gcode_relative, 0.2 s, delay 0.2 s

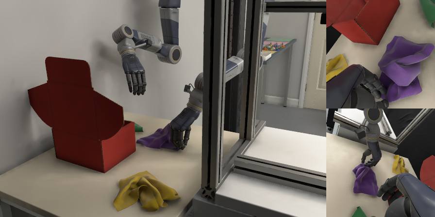R 414 -178 174, 0 0 -100, 57 82 0, 40, tips 15 19 125, 21 74 125, 4 74 126, -13 75 122, -28 76 109. L 482 51 17, -9 5 -99, -82 57 10, 8, tips 15 -36 124, 21 -58 125, 4 -58 125, -13 -59 122, -28 -61 109. Base. Camera 1452 559 549, -81 -49 -34, -51 86 -3

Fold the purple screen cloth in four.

T1 G91 G1 X10.8 Y16.1 Z-20.1 A0.4 B-0.5 C5.1 S31.5
T1 M100 (thumb) 0.0 4.2 0.0
T1 M100 (index) 0.0 -0.3 0.0
T1 M100 (middle) 0.0 0.7 0.0
T1 M100 (ring) 0.0 -3.0 0.0
T1 M100 (little) 0.0 -2.3 0.0
T2 G91 G1 X0.0 Y0.0 Z0.0 A0.0 B0.0 C0.0 S8.8
